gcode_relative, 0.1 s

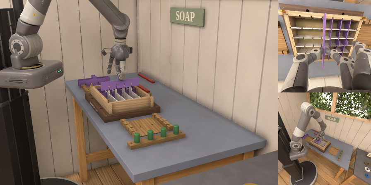R 448 220 174, -7 10 -99, -59 80 12, 0, tips 0 -13 175, 30 95 176, 0 9 177, -30 95 176. Base. Camera 886 -1234 575, -21 93 -31, 98 22 -2

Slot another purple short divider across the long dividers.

G91 G1 X0.4 Y-1.1 Z-4.0
